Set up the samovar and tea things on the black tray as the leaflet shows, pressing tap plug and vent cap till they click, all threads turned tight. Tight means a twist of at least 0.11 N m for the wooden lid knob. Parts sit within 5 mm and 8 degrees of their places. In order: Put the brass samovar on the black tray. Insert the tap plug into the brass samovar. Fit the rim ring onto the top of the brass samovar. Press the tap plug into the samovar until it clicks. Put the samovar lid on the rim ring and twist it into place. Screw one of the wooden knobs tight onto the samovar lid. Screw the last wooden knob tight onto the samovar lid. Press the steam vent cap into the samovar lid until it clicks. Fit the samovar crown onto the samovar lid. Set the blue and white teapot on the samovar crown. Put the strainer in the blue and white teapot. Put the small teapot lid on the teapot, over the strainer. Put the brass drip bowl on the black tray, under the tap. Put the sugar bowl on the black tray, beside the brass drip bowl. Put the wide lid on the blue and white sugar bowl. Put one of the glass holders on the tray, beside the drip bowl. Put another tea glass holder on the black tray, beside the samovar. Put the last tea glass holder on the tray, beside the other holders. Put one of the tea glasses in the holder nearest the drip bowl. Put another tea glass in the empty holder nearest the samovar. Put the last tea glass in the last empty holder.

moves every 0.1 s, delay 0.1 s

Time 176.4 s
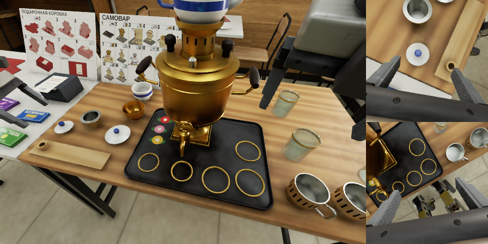C546 R541536286513597522585500448098e605484263 L384586340549587500501499400092e383533272 E500546

B479501442
B483501453
L499501500 B488501465
B494500480
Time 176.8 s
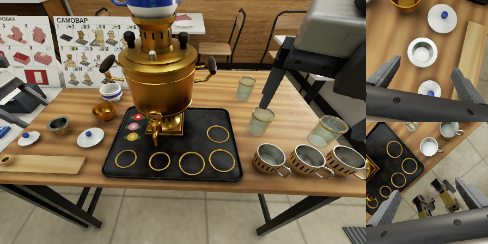C546 R541536287513597522585501448098e605484263 L384586340549587500501499400092e383533273 E500546

L499500499
R499500501 L498500499
hold
L500500500
